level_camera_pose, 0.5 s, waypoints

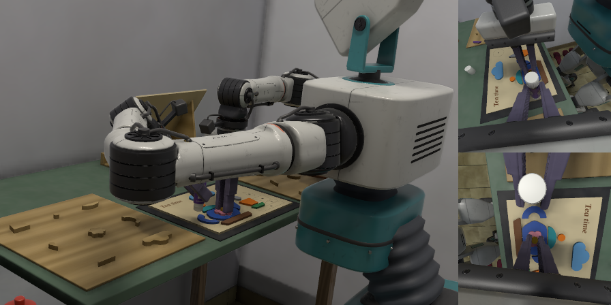R 30 438 1210, 0 100 1, -67 0 74, 14. L -26 389 1139, 52 68 51, 70 0 -71, 23. Camera 469, 2 25 97, 100 -9 0
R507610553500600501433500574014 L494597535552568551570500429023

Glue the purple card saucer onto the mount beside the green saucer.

R507607553500600500432500573025 L495597536552568551571500429000
